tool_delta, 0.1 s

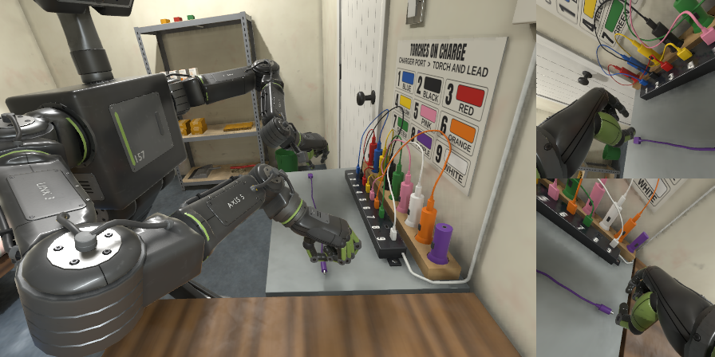R 89 404 408, 12 99 -9, 98 -13 -14, 10, tips 18 29 106, 18 65 108, 7 44 74, -10 40 66, -21 39 59. L 121 356 803, 14 89 43, -89 30 -34, 12, tips 15 -28 124, 15 -66 126, 6 -44 74, -10 -40 66, -21 -39 59. Base. Camera 1241, -5 44 90, 99 11 0

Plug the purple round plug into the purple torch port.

R506494504504494498499t500500500i500500500m500500500r500500500l500500500 L484503505500489515500t500500500i500500500m500500500r500500500l500500500 B500500500
